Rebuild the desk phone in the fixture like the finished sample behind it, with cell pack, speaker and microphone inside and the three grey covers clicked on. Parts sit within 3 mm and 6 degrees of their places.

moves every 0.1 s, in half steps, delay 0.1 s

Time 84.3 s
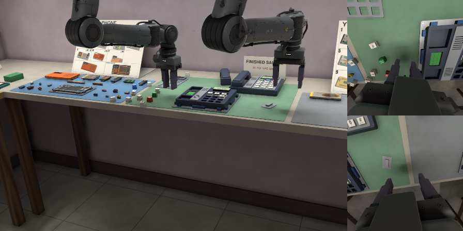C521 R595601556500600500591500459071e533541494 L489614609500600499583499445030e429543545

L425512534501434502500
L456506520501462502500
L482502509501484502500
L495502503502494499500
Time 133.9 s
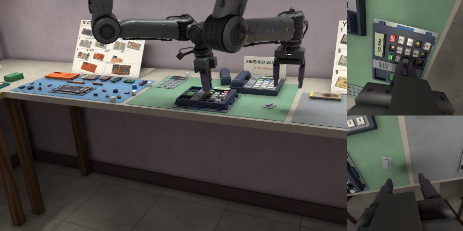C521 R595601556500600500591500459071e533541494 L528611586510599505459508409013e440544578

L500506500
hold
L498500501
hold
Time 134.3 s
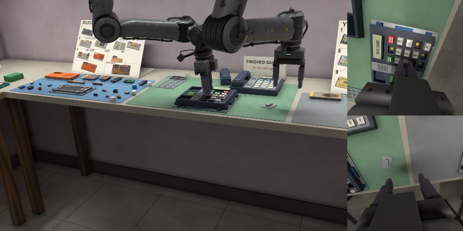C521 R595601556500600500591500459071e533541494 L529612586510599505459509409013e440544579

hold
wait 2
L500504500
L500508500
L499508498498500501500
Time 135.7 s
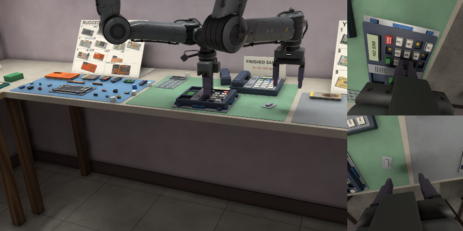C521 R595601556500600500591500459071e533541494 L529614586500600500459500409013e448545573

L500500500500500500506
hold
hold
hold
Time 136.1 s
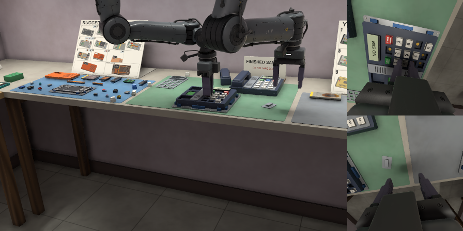C521 R595601556500600500591500459071e533541494 L529615586500600500458500409022e448545573

hold
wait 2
L498498501500498500500
L491492505500494500500
L478486511500486500507
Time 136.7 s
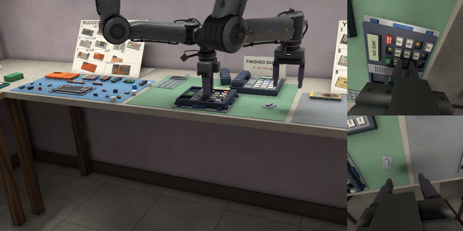C521 R595601556500600500591500459071e533541494 L528614586500600500459500409019e448545572

L448490527500466500500
L417498541498448501500
L396500552498436501500
L389500556501430502500
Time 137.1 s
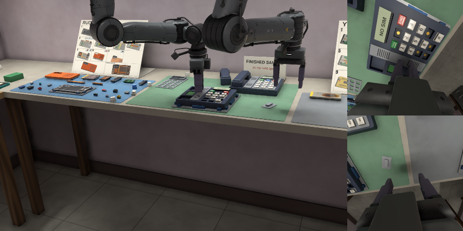C521 R595601556500600500591500459071e533541494 L514612593500600499489499401020e437546561

L388500559501426502500
L388500559500426500500
L388500559500428500500
L389500561501428502500
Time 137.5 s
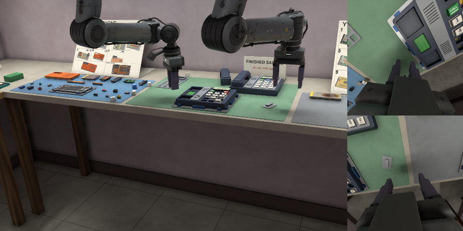C521 R595601556500600500591500459071e533541494 L492612604500600499538499408026e429544551

L391500560503426501500
L390500558503428501500
L397504554500432500500e534502494
L412508547500440500500e529506508
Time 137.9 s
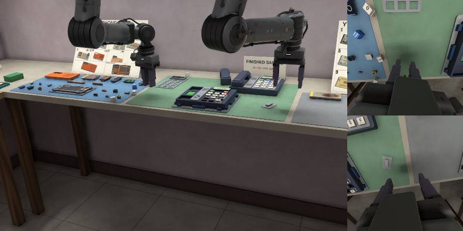C521 R595601556500600500591500459071e533541494 L467612617500600500582500442026e432543541

L444514534501460502500e504504514
L471518518501480502500e487500513
L489512509
L499504503500498500500
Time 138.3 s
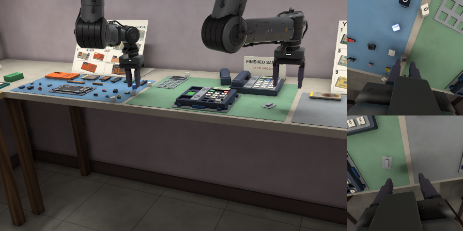C521 R595601556500600500591500459071e533541494 L452616625500600500596500472026e434543544

L503500501500500500500
hold
L500500500
hold
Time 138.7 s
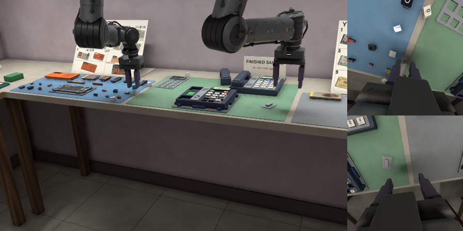C521 R595601556500600500591500459071e533541494 L452616625500600500596500472026e434543544

hold
L501504502502498503500
L501510502505496509500
L498518501508496516500
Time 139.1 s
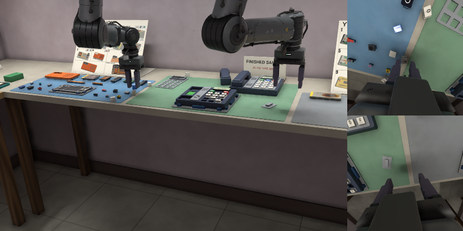C521 R595601556500600500591500459071e533541494 L453616625498600501596503473026e428543545

L497524499510494520500
L497520499506496513500
L499512498
L502506499
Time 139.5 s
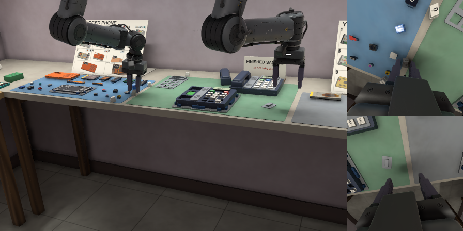C521 R595601556500600500591500459071e533541494 L452621625486599506596515477026e415540551

hold
hold
L500500500500500500484
hold
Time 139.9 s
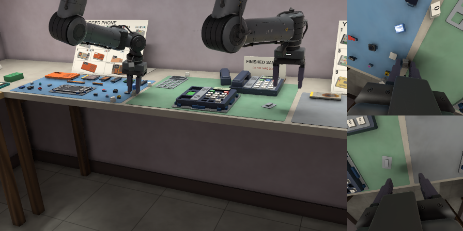C521 R595601556500600500591500459071e533541494 L452621625487599506596514477026e415540551

hold
hold
hold
hold
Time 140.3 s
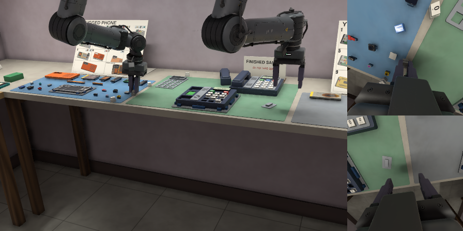C521 R595601556500600500591500459071e533541494 L452621625486599506596514477013e415540551

L500500500500500500496
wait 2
L501490502
L503478501
L510458494500496500500
L522440486499490498500
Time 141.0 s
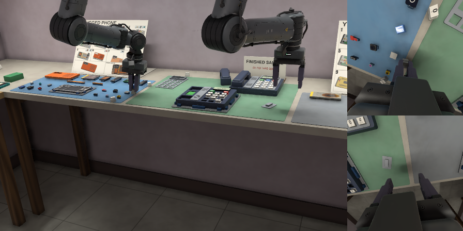C521 R595601556500600500591500459071e533541494 L452619625487599506596514477013e416540550

L551446469498476497500
L580464454496462493500
L598482442495454491500
L607494437496450490500
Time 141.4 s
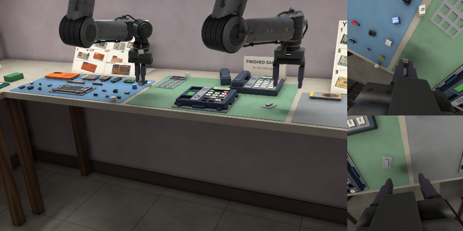C521 R595601556500600500591500459071e533541494 L466607617490599501599510499013e428542540

L610500435499450491500
L610500435498450489500
L610500435498450489500
L613500436500450488500
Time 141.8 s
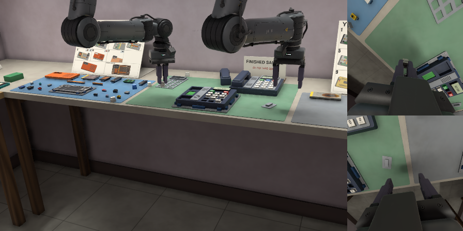C521 R595601556500600500591500459071e533541494 L487607605496600498595504532013e427542542

L611500437501448490500
L610500435501448490500
L610500435502450492500
L610500435504450491500
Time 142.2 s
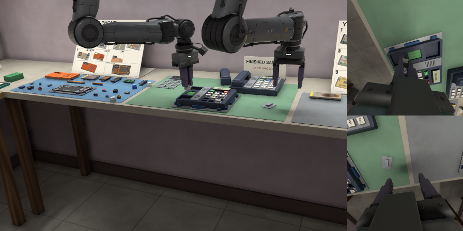C521 R595601556500600500591500459071e533541494 L512607590504600498575498566013e429544550

L602504440504454491500
L590510447503460493500
L561514462502472496500
L532518480501486497500e524500509
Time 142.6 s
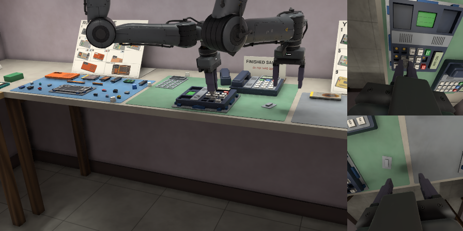C521 R595601556500600500591500459071e533541494 L534609577509600504547492588013e441546561

L509518492e507500500
L500512500e501500495
L500506500
hold
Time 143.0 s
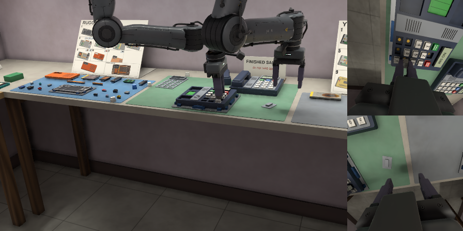C521 R595601556500600500591500459071e533541494 L539612574510599505541492591013e444546562

hold
hold
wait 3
L502502499504498502500
L502502499505498504500
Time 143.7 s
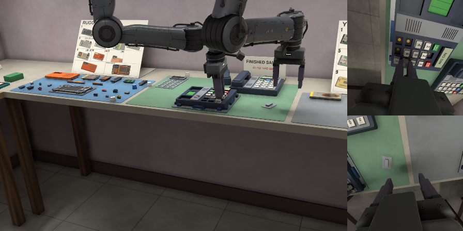C521 R595601556500600500591500459071e533541494 L539612574510599505541491591013e445546563

L500504500
L499506498
L499506498499500503500
L500506500499500505500
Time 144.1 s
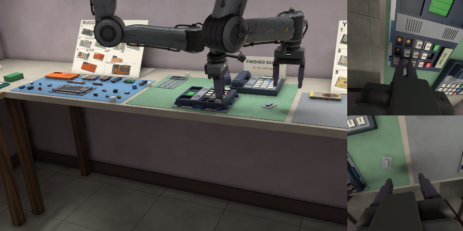C521 R595601556500600500591500459071e533541494 L539613574508599507541490591013e446546564

L501506502495500510500
L503504501492500517500
L503502501494500513500
hold
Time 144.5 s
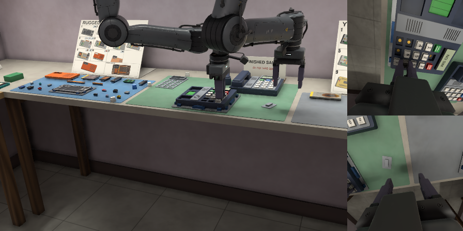C521 R595601556500600500591500459071e533541494 L539614574500600503541497591013e451546563

hold
L499500498500500500510
L500500500500500500506
L500500500
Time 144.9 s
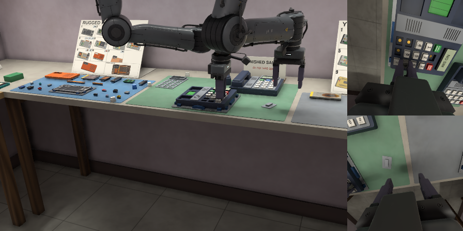C521 R595601556500600500591500459071e533541494 L539614574498600502541499591013e452546563

hold
hold
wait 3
L500498500
L498492501
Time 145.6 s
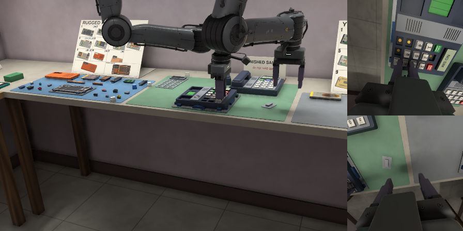C521 R595601556500600500591500459071e533541494 L539614574498600502541499591019e452546563

L496488505500502500507
L480486521500508500500
L461488543500514500500
L438494568497522499500
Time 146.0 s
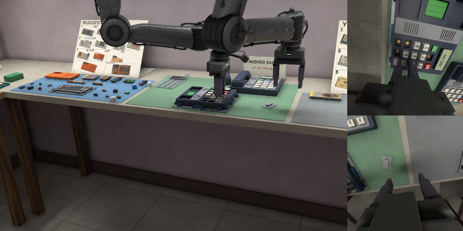C521 R595601555500600500591500459071e533541494 L537612576498600502544499590019e450546563

L423498585497528499500
L415500592500530500500
L415500594500530500500
L416500596500530500500
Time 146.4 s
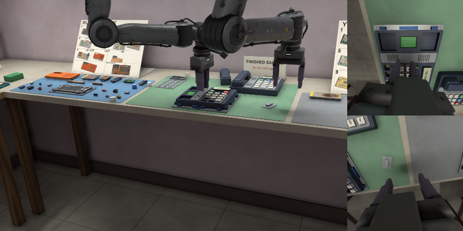C521 R595601556500600500591500459071e533541494 L521611594499600501561500580026e438546560

L416500593500530500500
L415502594500530500500
L413502595500530500500
L413504595500530500500
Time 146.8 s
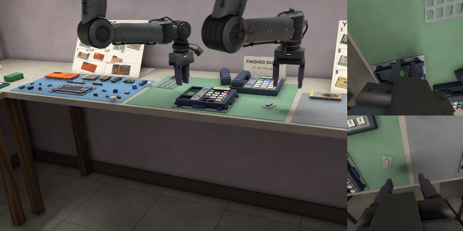C521 R595601556500600500591500459071e533541494 L502611615500600501577500563026e436545554

L415508594500530500500
L415512594500530500500
L415514594501530502500
L420514588501528502500
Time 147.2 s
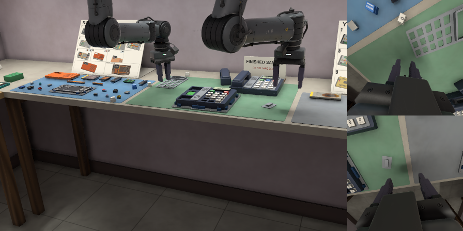C521 R595601556500600500591500459071e533541494 L483613636501600500590499543026e442546557

L430512578500524500500e500498566
L454508552500516500500
L475502527501508502500
L493502507
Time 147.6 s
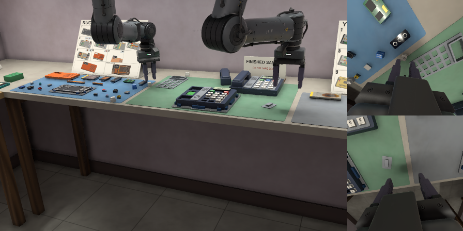C521 R595601556500600500591500459071e533541494 L468616653501600500596499527026e442546569

L498500501500500500500
hold
hold
hold
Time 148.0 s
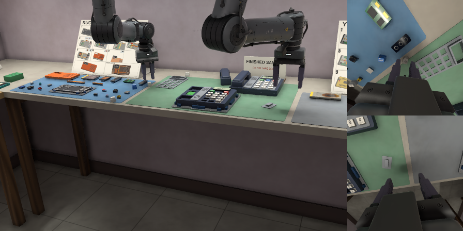C521 R595601556500600500591500459071e533541494 L467616654500600500597500525026e442545570

L500504500498500497500
L499510503496502493500
L499518503494502487500
L500524500492500484500
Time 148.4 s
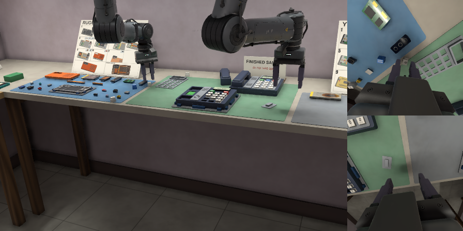C521 R595601556500600500591500459071e533541494 L467617654504600498597496524026e444545571

L502520499495500489500
L502512499
L500506500
hold
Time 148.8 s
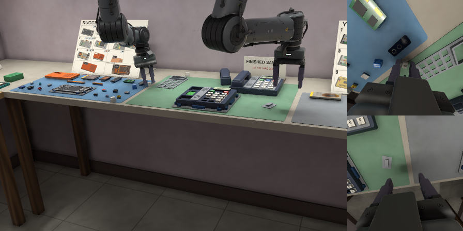C521 R595601556500600500591500459071e533541494 L467621654511599495596490524026e447545573

hold
L500500500500500500483
hold
hold
hold
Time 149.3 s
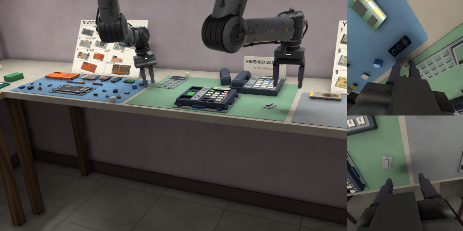C521 R595601556500600500591500459071e533541494 L467621654511599495596491524018e447545573

hold
hold
hold
L500500500500500500506
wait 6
L500490500
L502478499
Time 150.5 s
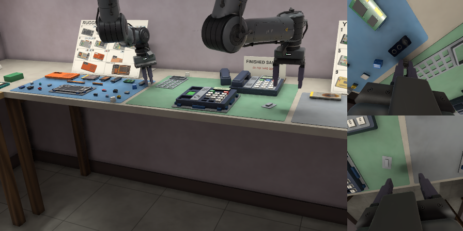C521 R595601556500600500591500459071e533541494 L467620654511599495596490524013e447545573

L507458493500498500500
L515444482500494500500
L532456457498486501500
L550474432498480501500
